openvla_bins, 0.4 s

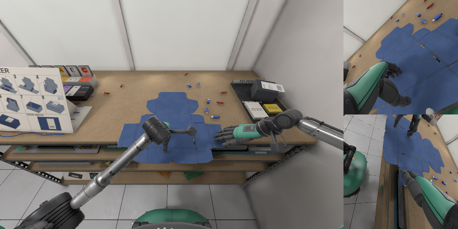R 297 146 545, 20 75 64, -84 -21 50, 30, tips 56 104 75, 27 144 97, 4 153 102, -18 145 97, -40 123 85. L -27 119 548, 0 75 67, 0 67 -75, 70, tips 15 -4 125, 21 -89 125, 4 -89 125, -12 -90 122, -28 -91 108. Base. Head 0 42. Camera 1334, 0 -68 -73

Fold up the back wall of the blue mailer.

129 102 118 134 129 143 77 128 128 128 128 128 128 128 132 124 128 128 128 128 128 128 130 137 136 143 128 128 185 128 128 128 128 128 128 128 128 128 128 128 128 128 128 128 128 128 128 128 128
